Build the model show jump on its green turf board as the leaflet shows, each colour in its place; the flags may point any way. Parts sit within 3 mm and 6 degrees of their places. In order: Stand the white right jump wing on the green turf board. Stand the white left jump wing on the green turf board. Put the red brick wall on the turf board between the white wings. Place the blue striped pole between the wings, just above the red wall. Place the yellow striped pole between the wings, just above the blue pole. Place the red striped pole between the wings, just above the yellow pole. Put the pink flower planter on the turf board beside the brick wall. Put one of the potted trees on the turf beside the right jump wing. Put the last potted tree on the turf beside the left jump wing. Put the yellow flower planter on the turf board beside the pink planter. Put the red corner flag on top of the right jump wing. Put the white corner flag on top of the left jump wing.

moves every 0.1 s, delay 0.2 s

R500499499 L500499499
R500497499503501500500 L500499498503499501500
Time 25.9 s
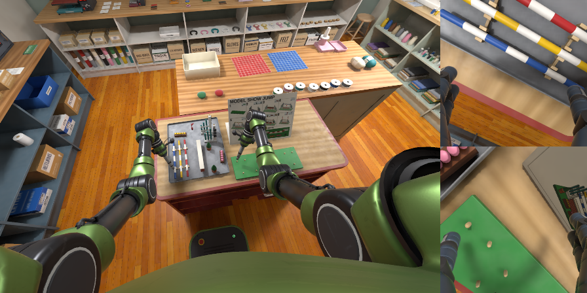C559 R533716377495599513541491591126t500425646i512574647m488574647e549644301 L422717360502600510556507417126t500575645i512426647m488426647e431640287

R500492498506503500500 L501498498508498502500
R500482497511505501500 L501491497513496503500
R500468497516507502500 L501480497518494504500
R501458496518509504500 L501465496521493504500
R502453496518511506500 L501453495522492504500
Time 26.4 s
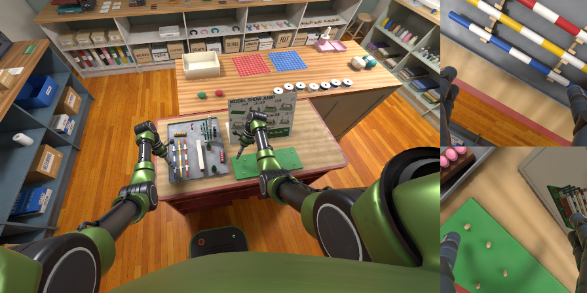C559 R533713377495598520544484588126t500425646i512574647m488574647e550646296 L422715360499598518558515420126t500575645i512426647m488426647e432643282

R505456498516513509500 L501443496522490502500
R509462500513515511500 L500438498520488500500
R514469503512515513500 L498438502517485496500
R517473503511515514500 L496441506514483493500
R520476503512515515500 L498448511511483490500
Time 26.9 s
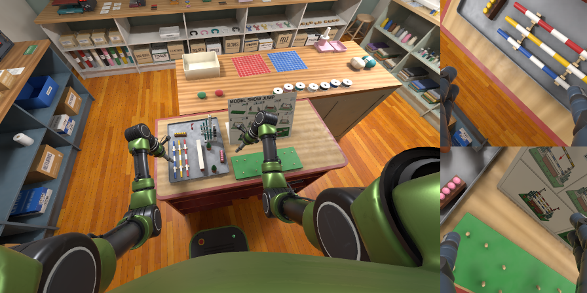C559 R535696378491590543561471574126t500425646i512574647m488574647e552652282 L422695361491589545567539436126t500575645i512426647m488426647e436652265

R522478502512516515500 L502454514509484490500
R523478502512516515500 L510459516509484489500
R522477502511516515500 L519461517509483488500
R522476503511515515500 L529464517510482487500
R523475504511515515500 L537467517509482486500
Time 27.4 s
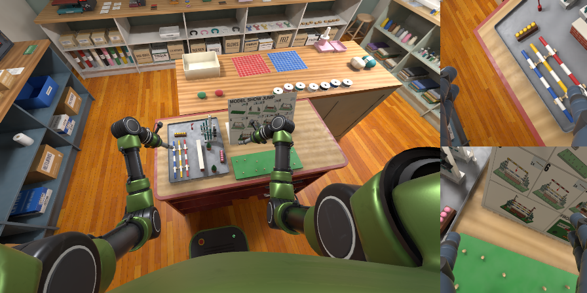C559 R543686379484579559581476554126t500425646i512574647m488574647e555655273 L423675366490582556584537460126t500575645i512426647m488426647e436652263

R525476506512515515500 L543473516509482486500
R527477507512516515500 L547478515508482485500
R529483508511515515500 L550486515508481485500
R529489510510514514500 L553493515507481485500
R527496509509512512500 L552501515507482486500
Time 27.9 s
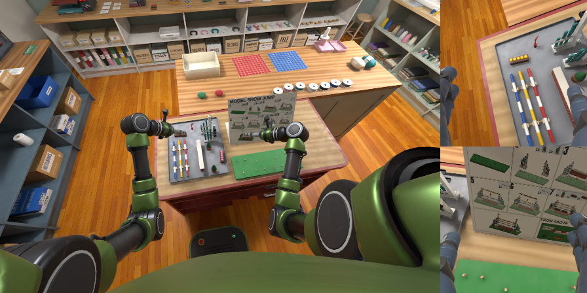C559 R552677383483566574594488532126t500425646i512574647m488574647e556656266 L438663373490577563597523488126t500575645i512426647m488426647e439653263

R522501508507510509500 L550507514506483487500
R516502505505507506500 L543510513505485489500
R508501503503504503500 L535510511504488491500
L523508508503492493500
hold
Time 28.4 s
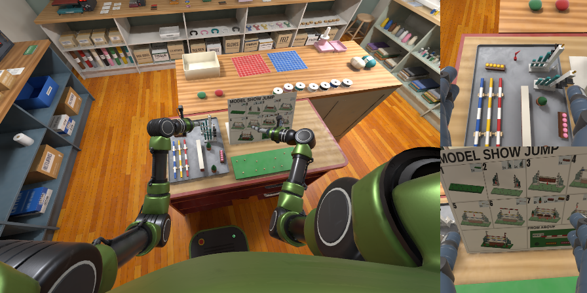C559 R562675387486555582598500517126t500425646i512574647m488574647e557656264 L458664380487574566599505514126t500575645i512426647m488426647e444654260

L504502500
R499499498
L500499498501500500500
hold
hold
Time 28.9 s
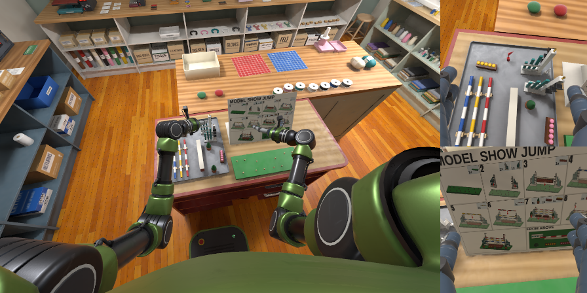C559 R562675387486555583599500516126t500425646i512574647m488574647e557656263 L463666382487573567598500519126t500575645i512426647m488426647e446654260

hold
hold
R499498499
R499498498 L498499498
hold
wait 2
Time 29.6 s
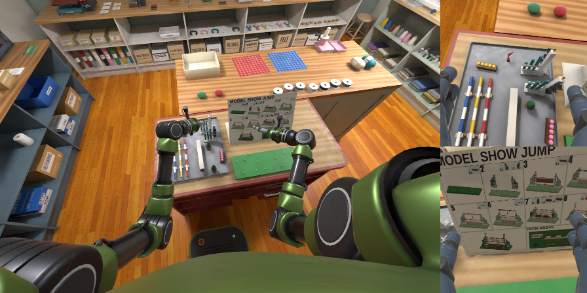C559 R562675387486555583599500516126t500425646i512574647m488574647e557656263 L463666381487573567598500519126t500575645i512426647m488426647e446654259

L499498499
L495491497501499500500
L489482496502498501500
L477472492503497501500
L465467488504497501500
L453465483505496501500
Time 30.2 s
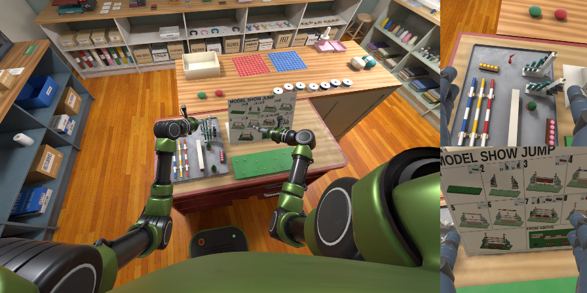C559 R562675387486555583599500516126t500425646i512574647m488574647e556656263 L461663381486572568598500520126t500575645i512426647m488426647e445654259

L446465480506496501500
L442467478506496502500
L441470476506495502500
L440474473506495502500
L441477470506495502500
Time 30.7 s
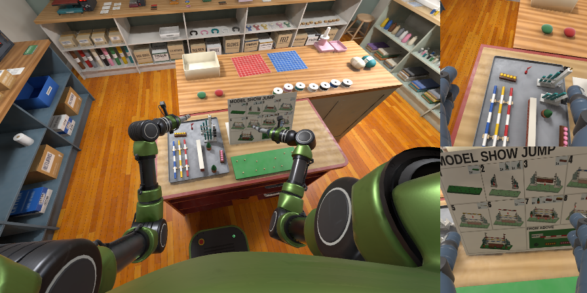C559 R562675387486555583599500516126t500425646i512574647m488574647e557656263 L441649374482567572597500525126t500575645i512426647m488426647e442655255

L442481465506496502500
L444483461505496502500
L447484456504496502500
L450482453504497501500
L454479451503497501500
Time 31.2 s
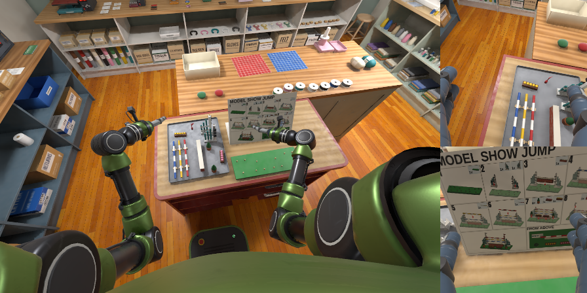C559 R562675387486555583599500516126t500425646i512574647m488574647e557656263 L418640361476560576595500530126t500575645i512426647m488426647e439656248

L458475450
L462471449
L464470447
L466472445
L468476443
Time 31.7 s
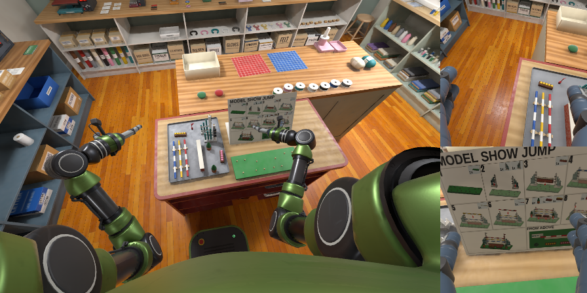C559 R562675387486555583599500516126t500425646i512574647m488574647e557656264 L400631342473557578594499533126t500575645i512426647m488426647e439657242

L473484443
L477492445
L483499453
L488503463
L494504477
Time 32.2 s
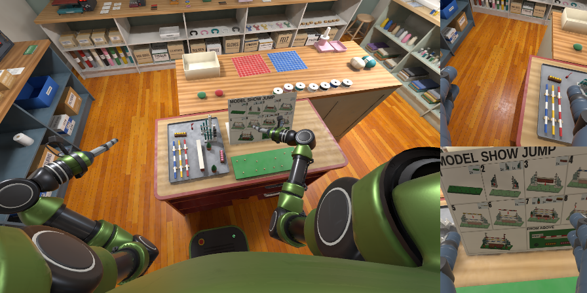C559 R562675387486555583599500516126t500425646i512574647m488574647e557656264 L388624319473557578594500533126t500575645i512426647m488426647e435656241

L497503488
hold
hold
hold
hold
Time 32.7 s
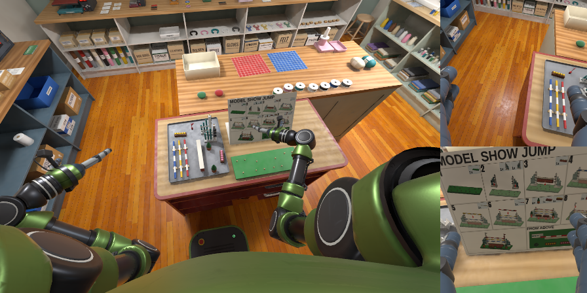C559 R562675387486555583599500516126t500425646i512574647m488574647e557656264 L386625312473557577594500533126t500575645i512426647m488426647e437657238

B501502500
B504510501
B508521501
B512532502
B515542502
B518551503
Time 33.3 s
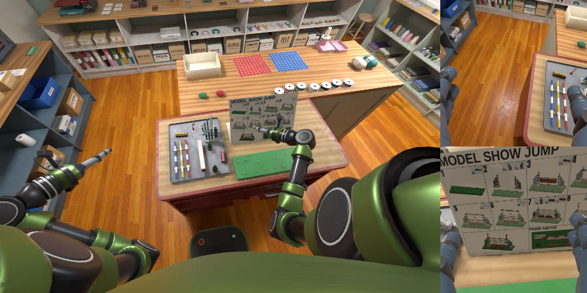C559 R561675387486554583599501516126t500425646i512574647m488574647e554656264 L385624312472557577594500533126t500575645i512426647m488426647e434657239

B521558503
B523563503
B524566503
B524566504
B523564504
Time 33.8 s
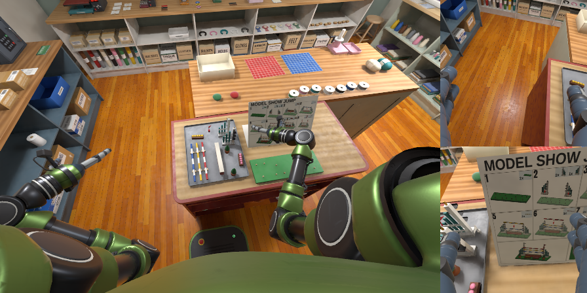C559 R562675387486555583599500516126t500425646i512574647m488574647e557656264 L386625312473558577594500533126t500575645i512426647m488426647e437657239

B522561504
B520556503
B518549503
B515540502
B511530501
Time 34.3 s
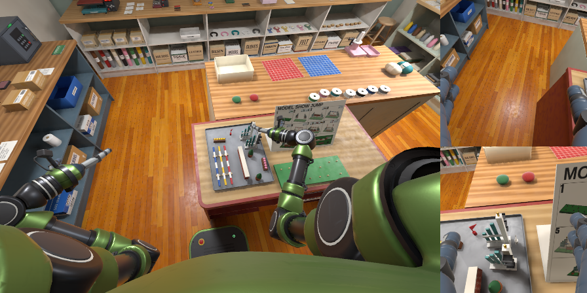C559 R563675387486555583599500516126t500425646i512574647m488574647e558656263 L386625312473558577594500533126t500575645i512426647m488426647e438657238

B507519501
hold
hold
hold
hold
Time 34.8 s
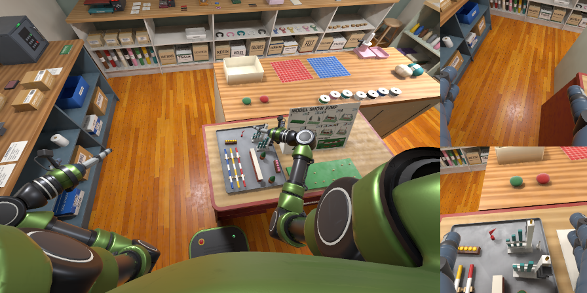C559 R564675386487555583599500516126t500425646i512574647m488574647e559656263 L387625311473558577594500533126t500575645i512426647m488426647e439657238

hold
hold
R497497500497503501500t500505500i500495500m500495500
R499496500495507503500t500512500i500488500m500488500
R500495502491511505500
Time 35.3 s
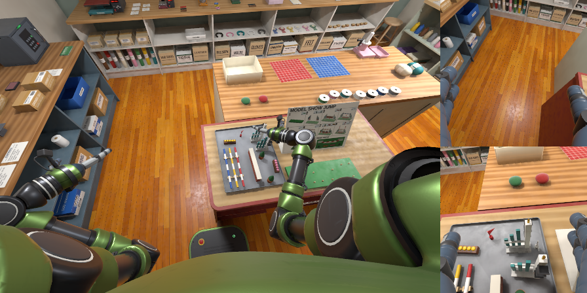C559 R562675387486555583599500516126t500425646i512574647m488574647e557656264 L386625312473558577594500533126t500575645i512426647m488426647e436657239

R500497504488514506500t500511499i500489499m500489499
R499499507486516507500t500511499i500489499m500489499
R498501508485518508500t500511500i500489500m500489500
R497503508485519508500t500512500i500488500m500488500
R497503508485518508500t500513500i500487500m500487500
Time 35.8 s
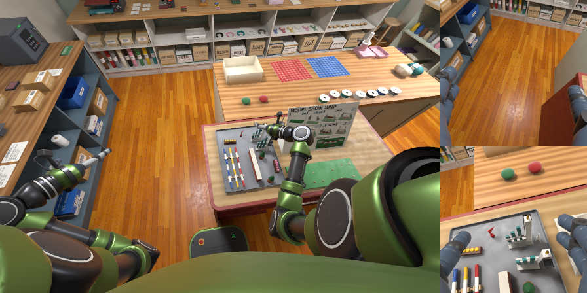C559 R562674389495566575600508499096t500443645i512556646m488556646e557656266 L386625312473558577594500533126t500575645i512426647m488426647e437657239

R497502507485518509500t500512500i500488500m500488500
R498502507485518509500t500512500i500488500m500488500
R498502507485518510500t500512500i500488500m500488500
R498503507485518510500t500512500i500488500m500488500
R498503506485518510500t500512500i500488500m500488500
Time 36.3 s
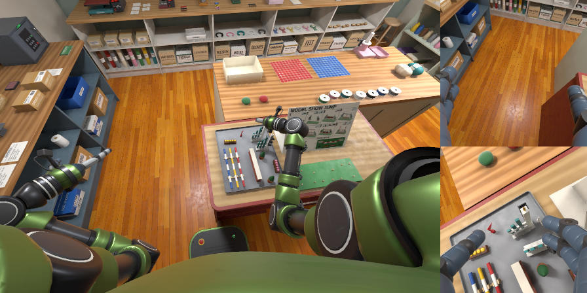C559 R561676392504581559594517471062t500460645i512539647m488539647e557655273 L386625312473558577594500533126t500575645i512426647m488426647e437657238

R499503506485518509500t500511500i500488500m500488500
R499503507485517509500t500507498i500495499m500495499
R499503507484517509500t500502500i500498500m500498500
R500504507484517510500t500506499i500496499m500496499
R500504507485518510500t500515496i500488497m500488497
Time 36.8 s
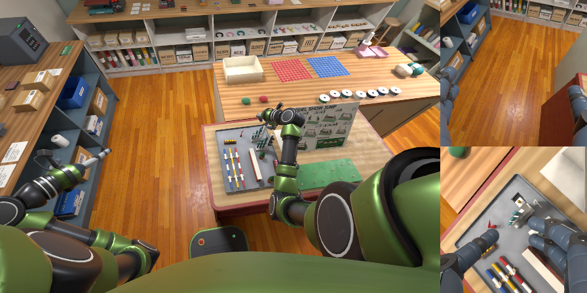C559 R560678394505592539581519444032t500475645i512524646m488524646e558652282 L386625312473558577594500533126t500575645i512426647m488426647e437657238

R501504507485518510500t500502500i500498500m500498500
R500504507485518509500t500509497i500492498m500492498
R500504507485518509500t500492503i500505502m500505502
R500504507485518509500
R500505507485518509500i500505502m500505502
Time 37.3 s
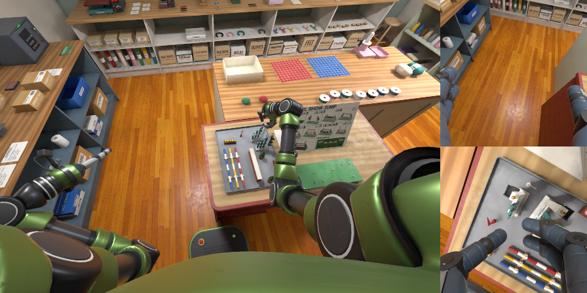C559 R560680397499599517562514423016t500484643i512517645m488517645e559648292 L386625312473558577594500533126t500575645i512426647m488426647e437657238

R501504507485518509500
R500505507485518508500t500499500
R501505508485518508500
R500505508486517508500
R500504508487516507500
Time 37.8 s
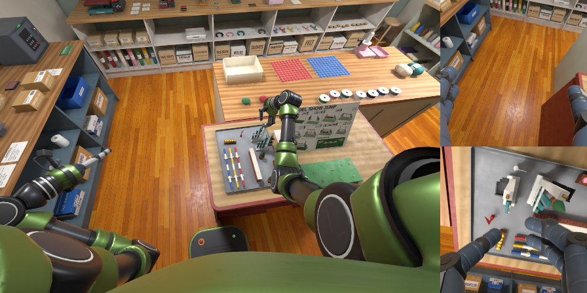C559 R560683400488599497539502408028t500477646i512522647m488522647e561643302 L386625311473558577594500533126t500575645i512426647m488426647e437657238

R499504507489514506500
R499503505492511504500
R499502503495507502500
hold
hold
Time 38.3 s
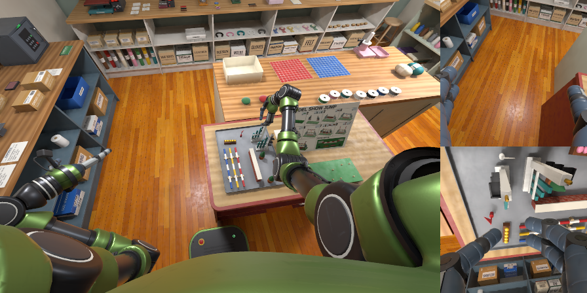C559 R559685403478596484521489403028t500477645i512522647m488522647e562638309 L386625311473558577594500533126t500575645i512426647m488426647e437657238

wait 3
R501500499
hold
hold
R501499499
hold
hold
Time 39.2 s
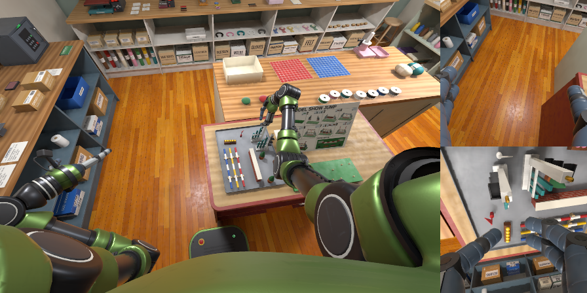C559 R560685403477596483518487402028t500477645i512522647m488522647e562637310 L386625311473558577594500533126t500575645i512426647m488426647e437657238

R499511499
R498524499
R498535499
R499537499
R500537499
R500536499
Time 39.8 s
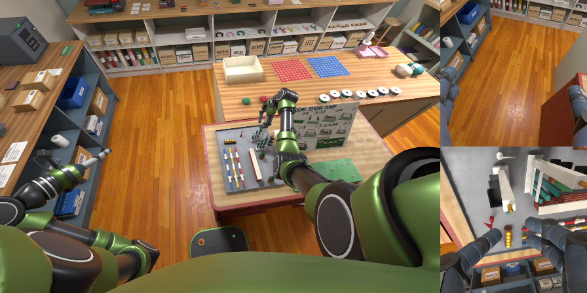C559 R559693403477596483518487403028t500477645i512522647m488522647e562637310 L386625311473558577594500533126t500575645i512426647m488426647e437657238

R500533499
R500527499
R500520499501500500500
R500514499t500504500i500495500m500495500
R500509499t500505500
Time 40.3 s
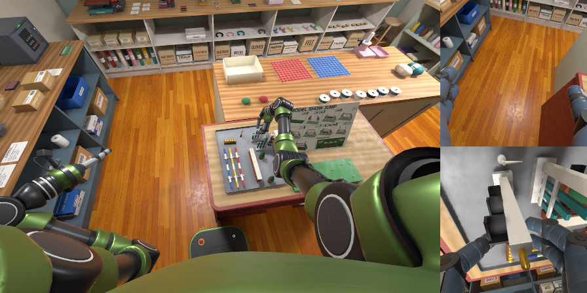C559 R559707403477596483518487403028t500477645i512522647m488522647e562636311 L386625311473558577594500533126t500575645i512426647m488426647e437657238

R500505499t500505500i500495500m500495500
Rt500505500i500494500m500494500
Rt500505500i500495500m500495500
Rt500505500i500494500m500494500
Rt500505500i500494500m500494500
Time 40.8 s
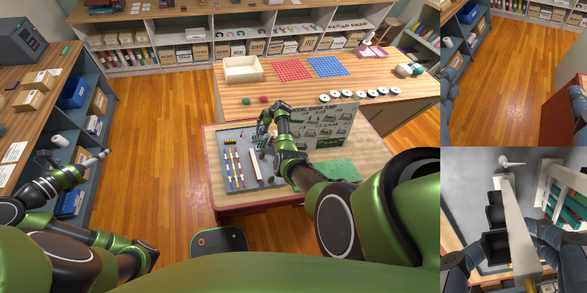C559 R559710403477596483518487402016t500483645i512516647m488516647e562636312 L386625311473558577594500533126t500575645i512426647m488426647e437657238

Rt500505500i500494500m500494500
Rt500505500i500494500m500494500
Rt500505500i500494500m500494500
Rt500504498i500497498m500497498
Rt500509495i500493496m500493496
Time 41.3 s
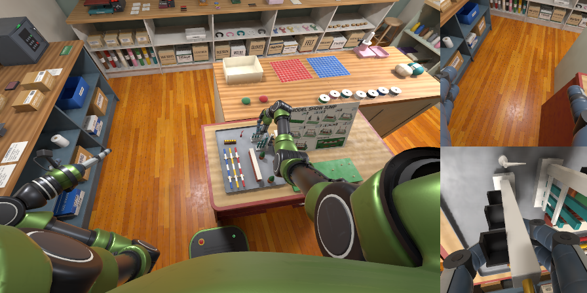C559 R559710403477596483518487402002t500489646i512508648m488509648e562636312 L386625311473558577594500533126t500575645i512426647m488426647e437657238

Rt500514492i500489494m500489494
Rt500514493m500488494
hold
hold
Rm500488495
